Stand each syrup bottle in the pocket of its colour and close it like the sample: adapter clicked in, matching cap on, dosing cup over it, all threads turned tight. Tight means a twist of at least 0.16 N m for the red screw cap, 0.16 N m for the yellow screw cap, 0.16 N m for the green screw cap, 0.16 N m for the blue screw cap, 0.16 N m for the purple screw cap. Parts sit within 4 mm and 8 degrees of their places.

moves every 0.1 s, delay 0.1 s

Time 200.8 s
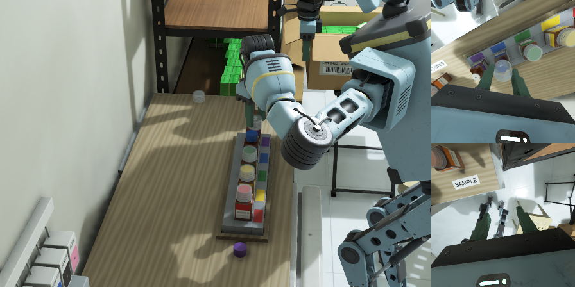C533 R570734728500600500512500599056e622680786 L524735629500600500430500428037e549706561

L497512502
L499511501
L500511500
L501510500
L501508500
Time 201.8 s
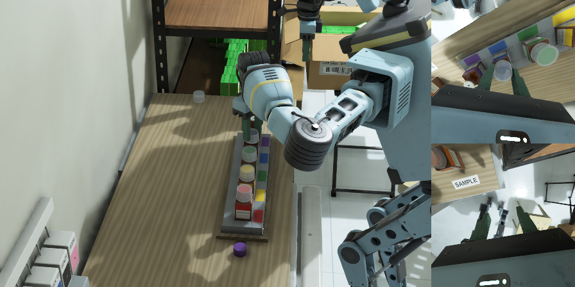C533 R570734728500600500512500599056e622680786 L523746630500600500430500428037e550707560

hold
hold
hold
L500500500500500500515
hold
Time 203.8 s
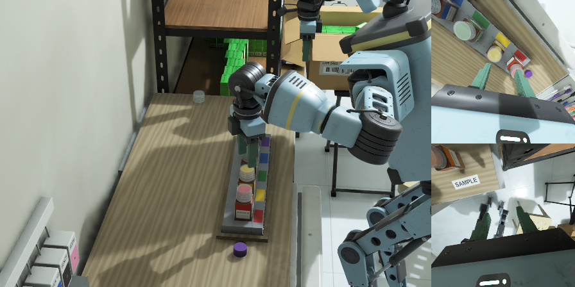C533 R570734728500600500512500599056e622680786 L516731577500600501541500409052e584694547

L494523441499461500500
L494531445499461500500
L495540452499461501500
L496546461499462501500
L498542474500470500500
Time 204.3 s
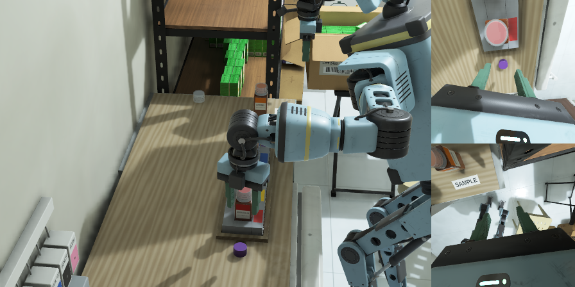C533 R570734728500600500512500599056e622680786 L513747547500600500592500462052e590691546

L498533487500479500500
L499518495499489500500
L500506500
hold
hold
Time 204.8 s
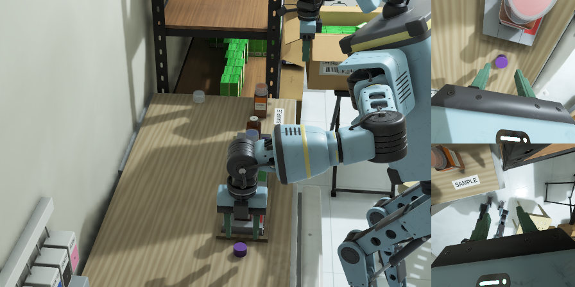C533 R570734728500600500512500599056e622680786 L512758542500600500599500488052e589693546

L498511501
L496522501500500500497e495510499
L497526501
L499525500500500501494
L500516500
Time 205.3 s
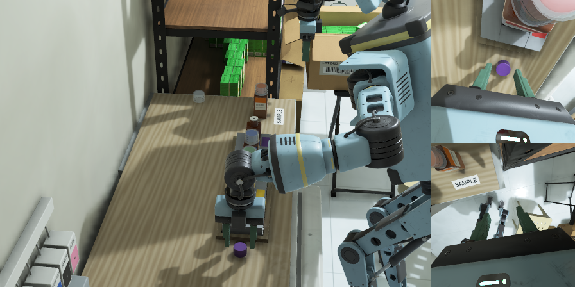C533 R570734728500600500512500599056e622680786 L511768542500600500599500488043e587696546

L500508501
hold
hold
L500500500500500500482
hold
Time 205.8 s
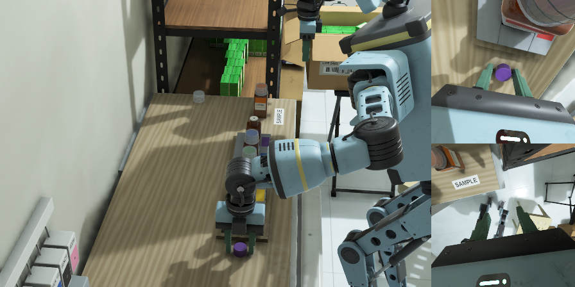C533 R570734728500600500512500599056e622680786 L511771542499600500599500488031e586697546

hold
hold
L500500500500500500493
L500500500500500500504
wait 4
L495487498500493500500
L488472499500485500500
L481459508500473500500
L477452520500463500500
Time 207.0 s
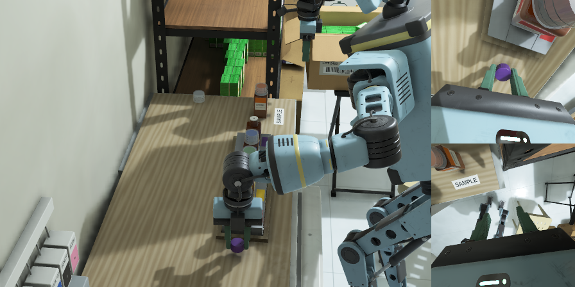C533 R570734728500600500512500599056e622680786 L508765542500600500600500499031e585696546

L481455535500460500500e482478508
L486463547500460500500e485469511
L492472554500460500500e488465513
L496480557500461501500e489468514
L500485557500462501500
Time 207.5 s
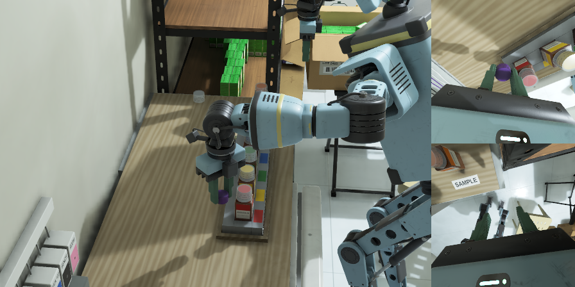C533 R570734728500600500512500599056e622680786 L500743563500600500574500567031e577682552

L503488557501462500500
L505490557501462500500
L507493557501463501500
L508495557500463501500
L510496557500463501500
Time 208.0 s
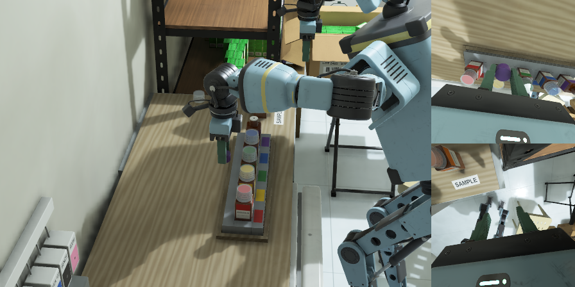C533 R570734728500600500512500599056e622680786 L503737595500600499512501599031e570674557

L512497557501463501500
L514497556501463500500e480487518
L516498555501463500500e481481523
L520499556501462501500e483475528
L524499556501461501500e487468535
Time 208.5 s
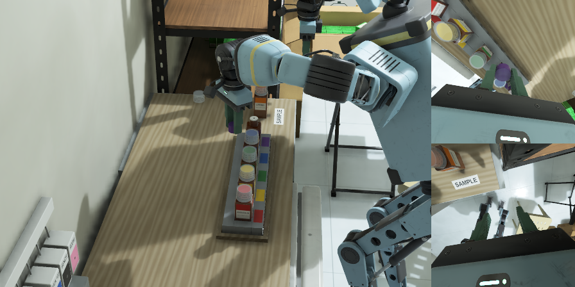C533 R570734728500600500512500599056e622680786 L511735626500600499445501583031e559667567

L525500550501464501500
L523501538501471500500
L517500524501480500500e498488516
L507499510e498498504
L501500501501498500500e500501499
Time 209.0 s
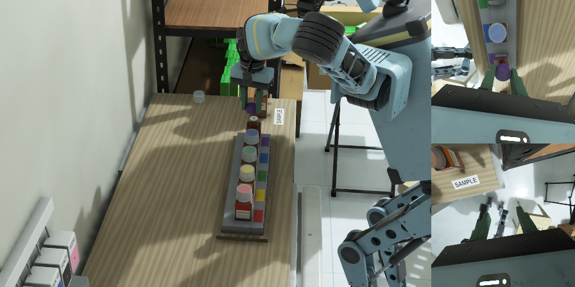C533 R570734729500600500512500599056e622680786 L524735649500600499408501539031e555653584

L499500499e501500499
hold
L500503502
L502511505
L503515506
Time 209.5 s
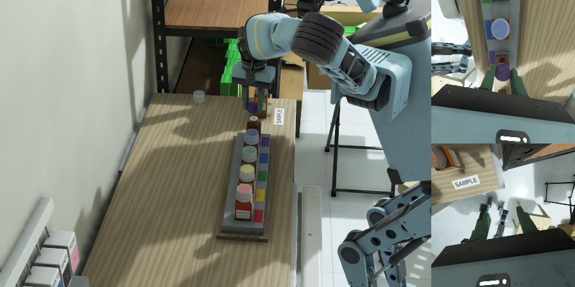C533 R570734728500600500512500599056e622680786 L524736650500600500407500537031e554653585

L502514504
L501510502
L500507500
L500505500
L500504500
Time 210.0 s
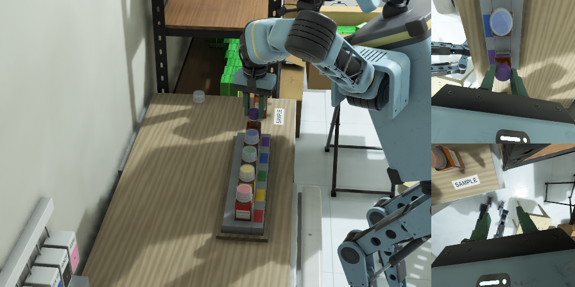C533 R570734728500600500512500599056e622680786 L525742651500600500407500537031e552653587

L500504500
L500504500
L500504500
L500504500
L500503500
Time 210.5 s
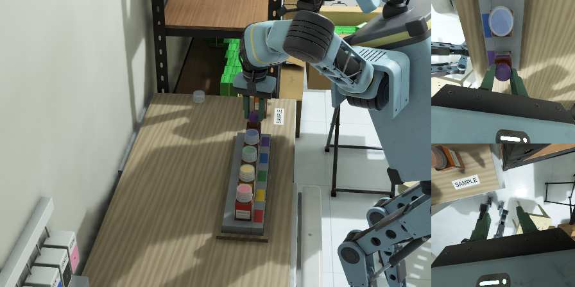C533 R570734728500600500512500599056e622680786 L525744651500600500407500537031e550654588

hold
hold
L500501500500524500500
L500501500500549500500
L500501500500557499500
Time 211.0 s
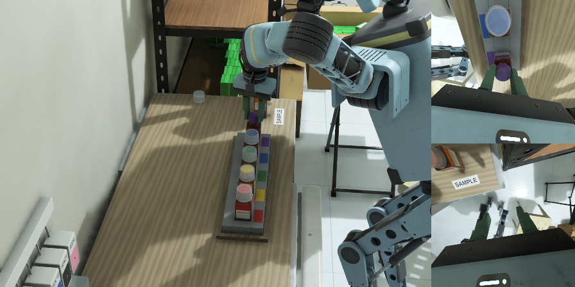C533 R570734728500600500512500599056e622680786 L525745652499600500420499559031e548658585

L500501500499558499500
L500501501499558499500
L500501501500558499500
L500501501500558499500
L501501501500558499500
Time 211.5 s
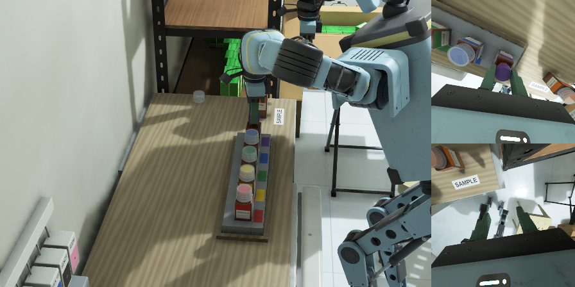C533 R570734728500600500512500599056e622680786 L525745652500600500506500600031e544667581

L501501501500558499500
L501501501500558500500
L501501501500558499500
L501501501500558499500
L501501500500558499500
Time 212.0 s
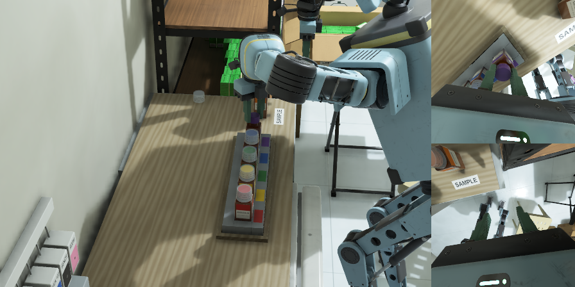C533 R570734728500600500512500599056e622680786 L525745652500600500592500539031e541675578

L501501500500558499500
L501501500500558499500
L501501500500558499500
L501501500500558499500
L501501500501558499500
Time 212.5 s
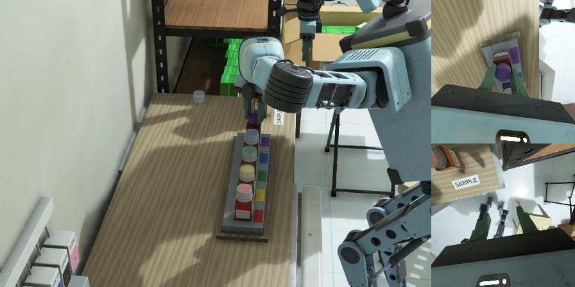C533 R570734728500600500512500599056e622680786 L525745652500600500576500435031e539680577

L501501500501558499500
L501501500500558499500
L500501500500558499500
L500501500500558499500
L500501500501558499500
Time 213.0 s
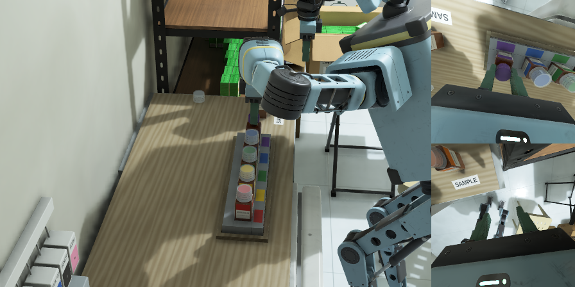C533 R570734728500600500512500599056e622680786 L526746652500600499466499406031e538684576

L500501500501554499500
L500501500500534499500
hold
hold
L500501500501500500500
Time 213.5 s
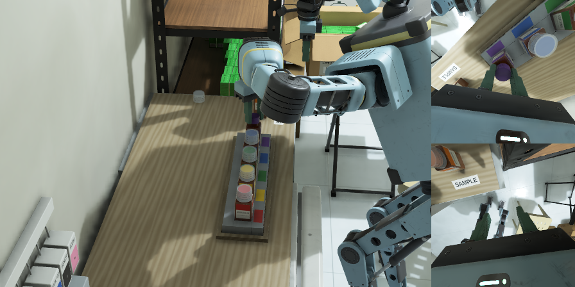C533 R570734728500600500512500599056e622680786 L525746651500600500417500445031e538685576

hold
hold
L500500501500500500515
hold
hold
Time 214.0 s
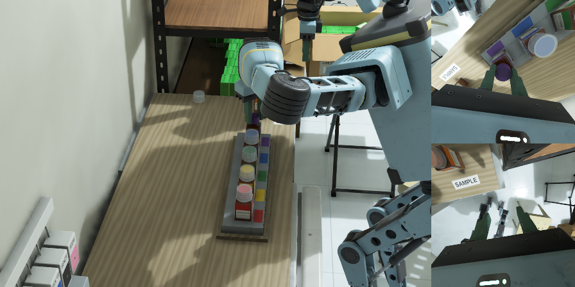C533 R570734728500600500512500599056e622680786 L525746651500600500417500445033e538686576

hold
L500500500500496500500
L500500500500477500500
L500500500500457500500e500500500
L500500500500448500500
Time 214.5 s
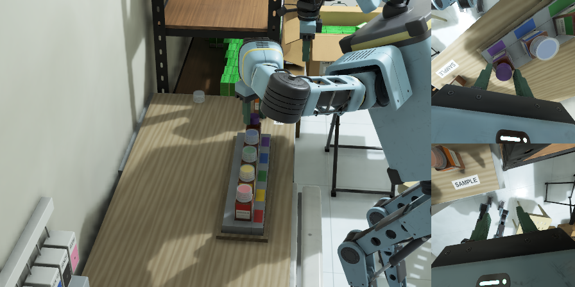C533 R570734728500600500512500599056e622680786 L525746652500600500426500433046e538685576

L499500500500446500500
L499499500500446501500
L500500500500446501500
L501500501500446500500
L500500500500446500500
